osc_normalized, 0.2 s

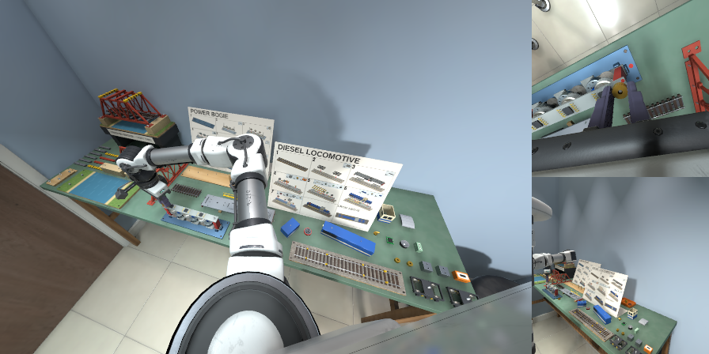R 731 275 97, 0 0 -100, 69 72 0, 21. Base. Camera 247 -19 675, 66 -16 -73, -23 -97 0

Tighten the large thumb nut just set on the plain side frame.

[0.000, -0.002, -0.001, 0.000, -0.001, -0.649, 1.00, 0.000, 0.000, 0.000]
